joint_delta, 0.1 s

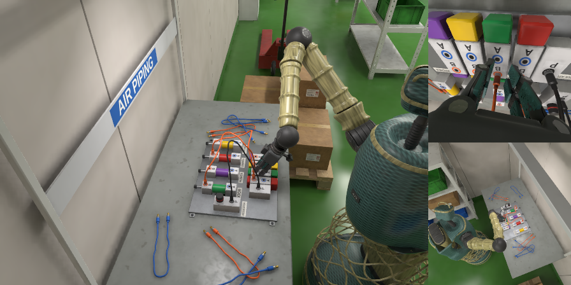R joints 151 42 41 140 -87 -70 116, 541 -213 73, 35 -24 -90, 55 83 0, 30. Torso joints 475. Base. Camera 880 756 1078, -11 -76 -64, -98 17 -4

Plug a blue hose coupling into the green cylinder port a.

R504503515497529489473499
